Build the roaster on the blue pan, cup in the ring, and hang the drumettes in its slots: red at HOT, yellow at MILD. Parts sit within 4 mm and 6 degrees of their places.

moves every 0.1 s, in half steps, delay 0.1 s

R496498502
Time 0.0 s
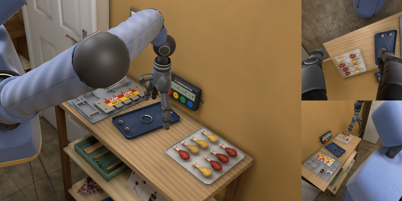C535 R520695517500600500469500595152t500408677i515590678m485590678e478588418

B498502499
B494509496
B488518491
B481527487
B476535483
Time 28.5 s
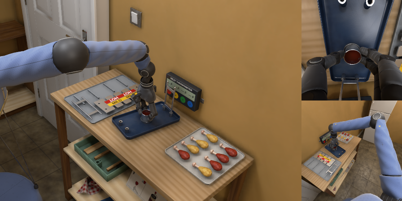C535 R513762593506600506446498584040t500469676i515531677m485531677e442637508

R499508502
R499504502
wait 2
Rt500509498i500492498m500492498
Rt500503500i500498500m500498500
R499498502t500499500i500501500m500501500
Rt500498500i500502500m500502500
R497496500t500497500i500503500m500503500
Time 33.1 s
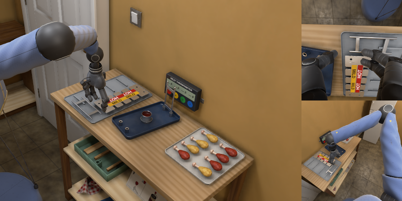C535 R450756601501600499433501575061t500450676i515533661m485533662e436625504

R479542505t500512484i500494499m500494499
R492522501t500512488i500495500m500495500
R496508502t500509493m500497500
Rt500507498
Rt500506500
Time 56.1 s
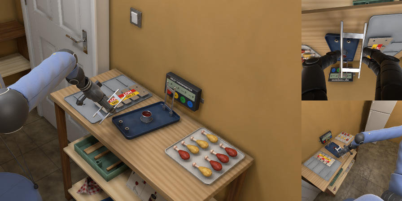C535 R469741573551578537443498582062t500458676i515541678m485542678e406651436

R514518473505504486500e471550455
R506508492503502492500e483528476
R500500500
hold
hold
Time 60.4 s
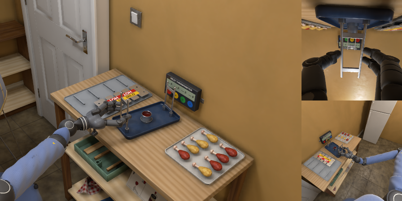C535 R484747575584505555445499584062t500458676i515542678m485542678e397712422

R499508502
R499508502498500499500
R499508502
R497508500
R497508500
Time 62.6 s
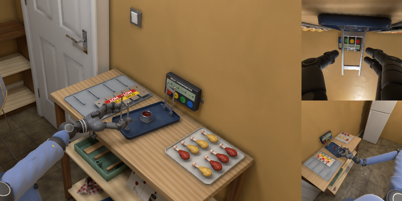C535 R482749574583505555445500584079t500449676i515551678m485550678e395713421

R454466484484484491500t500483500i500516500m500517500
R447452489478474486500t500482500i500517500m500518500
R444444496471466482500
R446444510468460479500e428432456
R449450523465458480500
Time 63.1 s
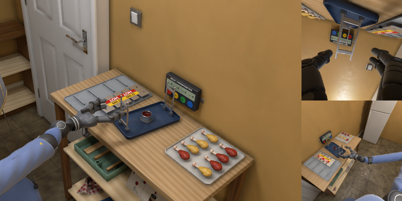C535 R469738573569508572429525566115t500430676i515568678m485568678e379700410

R455454534465458480500
R461458541465456480500
R465462549465456480500
R470466555465456480500
R478470561465456480500
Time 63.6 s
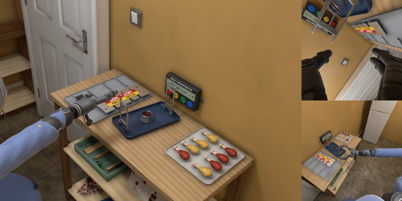C535 R458728584541523588419554523116t500430676i515568678m485569678e380688410

R484476563465456480500e568440542
R490482565467458481500e577434553
R495488565467458481500e584434565
R499492566468458479500e585434574
R507494566468456479500
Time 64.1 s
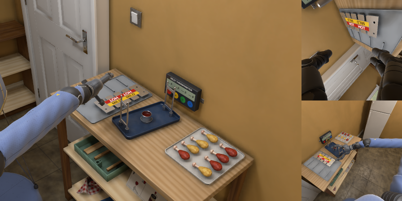C535 R456725601511546588431568474116t500430676i515568678m485569678e401671426

R510500564468456479500
R516504563470458481500
R518510560471458479500e575422611
R522512558469458478500
R526514556469458478500
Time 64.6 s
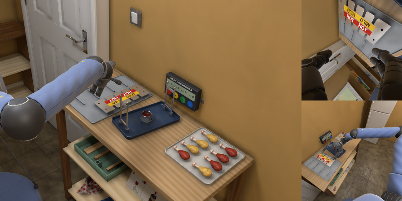C535 R461728616489569572464565433116t500430676i515568678m485569678e423650455

R529518553469458478500
R531524547470458476500
R530524544472458477500
R530528541472458477500e523422652
R531530539470458476500e513422657
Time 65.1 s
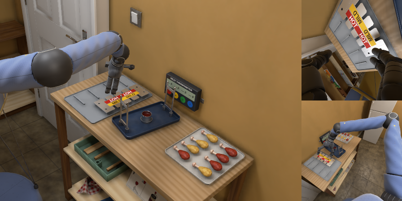C535 R469735628480587545507547412116t500430676i515568678m485569678e434630492

R530532534470458473500
R528534530471458475500
R526538526471458475500
R524540522471458475500
R519542518473462476500
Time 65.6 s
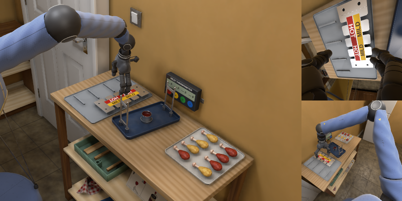C535 R478745634489598514550517415116t500430676i515568678m485569678e433614532

R512542514476466478500
R509534509483476483500
R505522506489484487500e500508544
R502512501
hold
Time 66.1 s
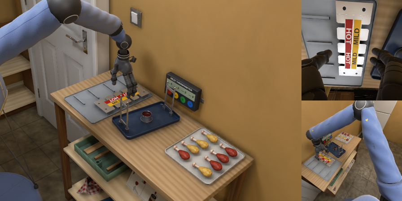C535 R481753636500600499567499426116t500430676i515568678m485569678e431613550

hold
hold
hold
hold
hold
hold
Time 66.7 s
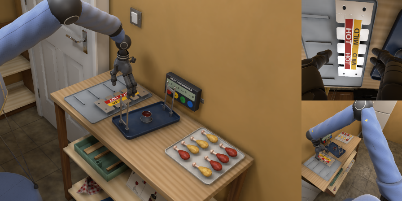C535 R481753635500600499567499426116t500430676i515568678m485569678e431613550

hold
R497498500
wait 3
R498508503
R498520503
R498532503
R498538503e526540501
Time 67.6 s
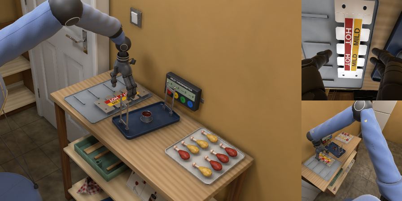C535 R481757636501600499567499426116t500430676i515568678m485569678e433615551

R498538503e533550492
R499530502e527544493
R495522504
R493516507t500502500i500498500m500498500
R491510509
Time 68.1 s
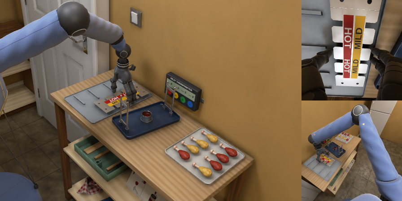C535 R480765636501600499567499426117t500430676i515569678m485569678e438623550

R493508507t500502500i500496500m500496500
R494508505t500505500i500490500m500490500
Rt500504500i500487501m500487501
Rt500505500i500492501m500492501
R499500502502500501500t500502501
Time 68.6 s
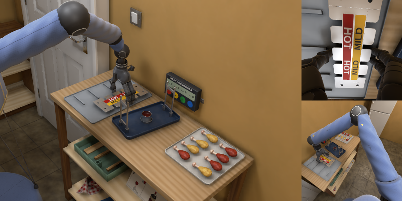C535 R480767637501600498567498426109t500433676i515564678m485564678e438624551

R497498500t500514501i500491501m500491501
Rt500524501i500483501m500483501
Rt500527499i500480500m500480500
Rt500529499i500478500m500478500
hold
hold
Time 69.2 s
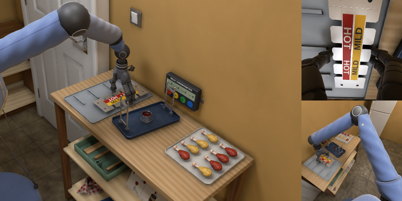C535 R480766637501600499567499426106t500435677i515563678m485563678e438624550

R499492502
R499484502
R496468499500502500500
R492450494500506500500
R489436485498516499500
R486434475498528499500
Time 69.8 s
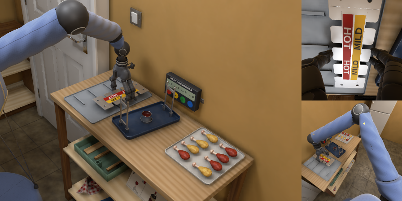C535 R479759636501600499565499424106t500435677i515563678m485563678e435618547

R486436468498540499500
R484440464500548500500
R487442463500554500500
R488446465497556500500
R491448464497556500500
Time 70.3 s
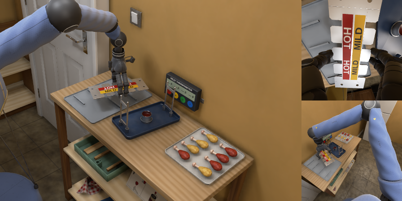C535 R476744626501600499528498404106t500435677i515563678m485563678e432613533

R493446465497556500500e490486463
R498444462497556500500e488484465
R501444461498556499500e488488465
R502448462498554499500e490492466
R507450463497556500500e492494470
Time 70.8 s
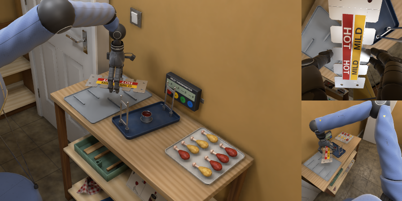C535 R475730616501600497475497403106t500435677i515563678m485563678e428609522

R513450465497556500500e494496474
R516454467498556499500e495498476
R521458468498554499500e493494483
R525460469498554499500e482478497
R527464473497556500500e483480503
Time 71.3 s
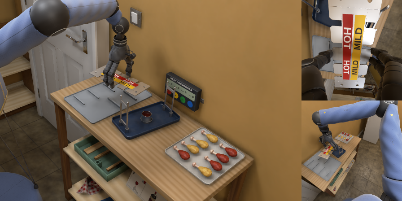C535 R480719606499600496430497429106t500435677i515563678m485563678e425606515

R529466477498556499500e494494501
R535474476498556499500e503504500
R541478478498556499500e496492512
R540482482498554499500e499494519
R539484486498554499500e509508514
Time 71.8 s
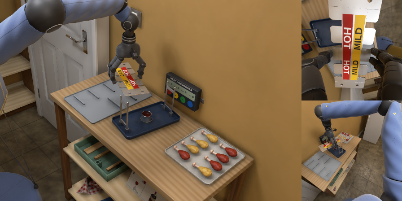C535 R490712599498600496404497474106t500435677i515563678m485563678e423603517

R544490487498556499500e515516513
R545496488498556499500e510506524
R543500492497556498500e510508527
R542502496497554498500e519522521
R541508498498554499500e527534514
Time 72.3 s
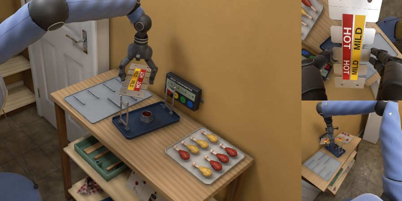C535 R502711595496600496403498526106t500435677i515563678m485563678e426606521

R540512496500556497500e528534513
R534516497500556497500e518520520
R527518500498554499500e515520521
R522520504498550499500e521528512
R518522503498544499500
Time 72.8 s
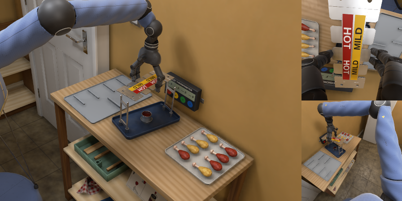C535 R511716594495600497429499570106t500435677i515563678m485563678e431612525

R512516501500534497500
R504510501500520497500
R500502500498508499500
R498496503500502500500
hold
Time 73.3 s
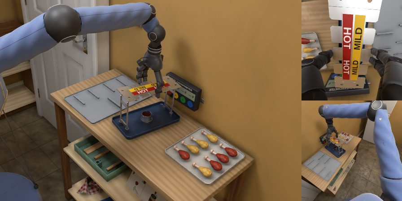C535 R514721594496600498446500584106t500435677i515563678m485563678e434616524

hold
hold
R496498502
R495500504
R495504504
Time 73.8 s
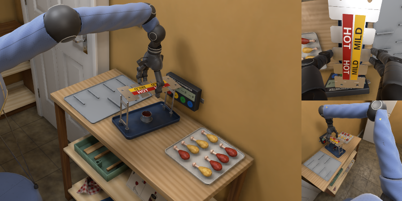C535 R514721594496600498446499584106t500435677i515563678m485563678e434616523

R496506505
R496508505
R495506504
R494506501
R494506501501500498500
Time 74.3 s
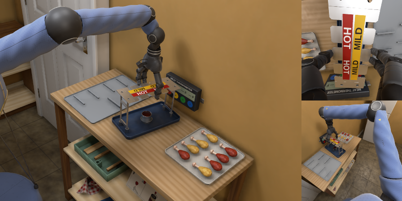C535 R514724595496600498446500584106t500435677i515563678m485563678e435618523

R494508501
R496508499501500498500
R494506498502500497500
R494506498502500494500
R494506501
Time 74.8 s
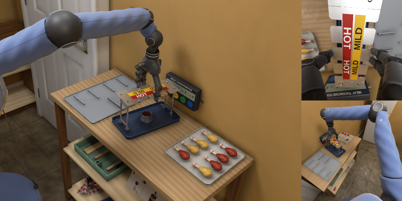C535 R513727594499600499446500584106t500435677i515563678m485563678e435619518

R496506502502500497500
R498506503
R497506500
R497506500
R497506500
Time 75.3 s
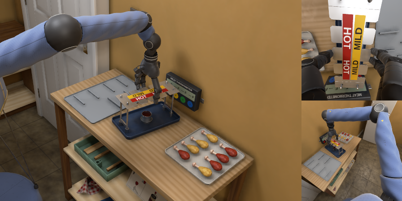C535 R513730594500600501446500584106t500435677i515563678m485563678e436621516

R496506502
R496506502
R498506503
R496496502
hold
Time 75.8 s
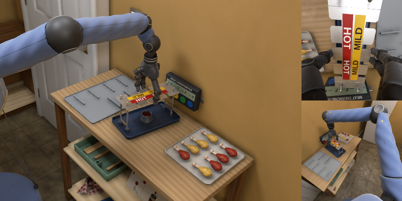C535 R513731594500600500446500584106t500435677i515563678m485563678e436622516

R499496502
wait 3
Rt500525499i500481500m500481500
Rt500511500i500491500m500491500
R496494502t500499500i500501500m500501500
Rt500498500i500502500m500502500
Rt500498500i500503500m500503500
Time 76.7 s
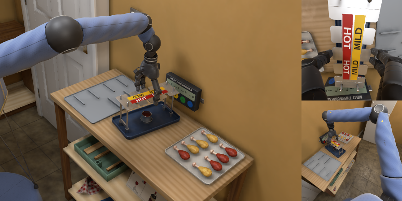C535 R513731594500600501446500584110t500433677i515565678m485565678e436622516

R499492502t500497500i500504500m500504500
R499486502t500493500i500507500m500507500
R496480502t500494500i500505500m500505500
R496466502500504500500t500497500
R496450502501510498500t500509500i500495500m500495500
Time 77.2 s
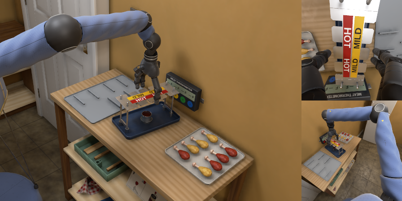C535 R513727594500600501447500585122t500426677i515571678m485571678e435620516

R493438503503518500500t500516500i500488500m500488500
R486438502503528502500t500513500i500488500m500488500e480470503
R474448501503540502500i500488500m500488500e477464501
R463458503499546502500i500488500m500488500e480474493
R456470503497544500500t500502500i500488500m500488500e480474493
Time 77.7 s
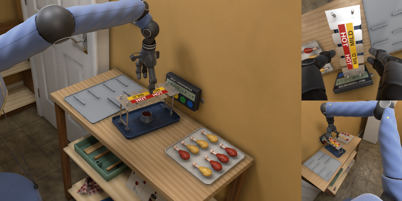C535 R508713594501600503474498596093t500441677i515556678m485556678e429612514

R456480503497540500500t500505500i500488500m500488500e481474496
R463484503497528500500t500508500i500488500m500488500e488484496
R473490503497516500500t500509500i500488500m500488500e498498499
R486494502499508502500t500510500i500488500m500488500e502502501
Rt500511500i500489500m500489500
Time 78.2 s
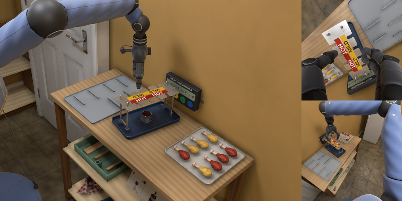C535 R500710595501600500497500600065t500450677i515538678m485538678e426607512

Rt500512500i500495500m500495500
Rt500512500i500496500m500496500
Rt500502500m500498500
Rt500509497i500491498m500491498
R496496502t500503499i500499500m500499500
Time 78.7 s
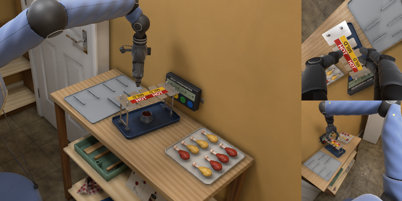C535 R500710595500600501497499600045t500463677i515530678m485530678e426607512

Rt500512498i500494499m500494499
Rt500501501i500503501m500503501
Rt500500501
hold
Rm500502500
Ri500501500 B501498500
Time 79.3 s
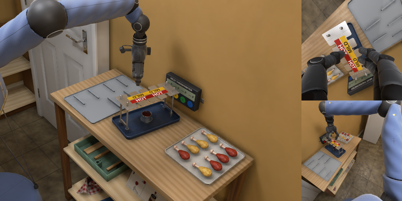C535 R500710595500600501497499600039t500468676i515530678m485530678e426607512

B506493499
B512486499
B519478498
B525471498
R500498500 B530464497
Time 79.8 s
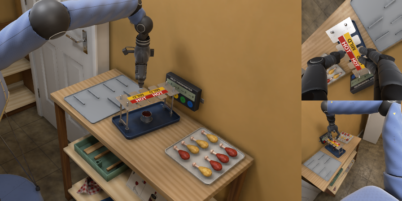C535 R507710587501600500497500600040t500468676i515530678m485530678e434607503

B534459496
B538454496
B541450496
B544448496
B545447496
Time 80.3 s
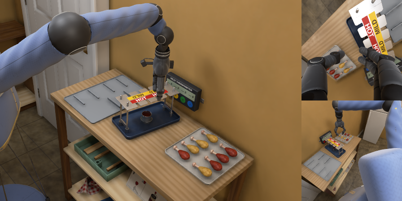C535 R528710562501600501498499600040t500468676i515530678m485530678e455607478

B544447495
B543447495
B542450496
B539454496
B535458496
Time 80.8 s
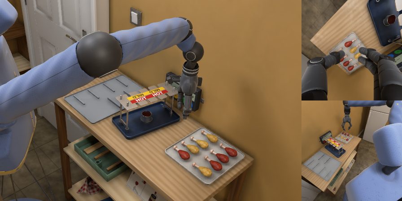C535 R553710533500600501500499600040t500468676i515530678m485530678e478607451

B530464497
B525470498
B519477498
B513484499
B507492499
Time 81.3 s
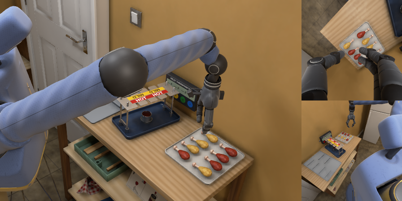C535 R568710515500600501501499600040t500468676i515530678m485530678e490607436

hold
hold
hold
hold
R496510499500506500500
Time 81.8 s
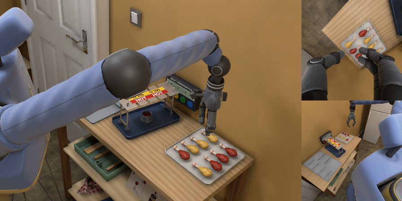C535 R569710514501600500501500600040t500468676i515530678m485530678e491607435

R488522499500514500500
R477542498499524502500
R471560496499536502500
R465580494497546500500e528552471
R463590493497552500500e529558469
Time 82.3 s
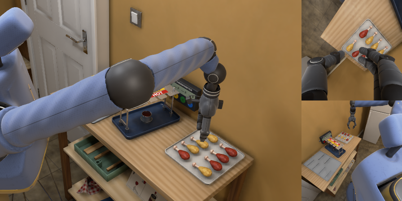C535 R564721513500600500523500597040t500468676i515530678m485530678e495615429

R463596493499556502500e530564465
R466594493502554501500e528568464
R473586493501548498500e526564467
R481574496501542498500e523558475
R488552499501530498500e517544483
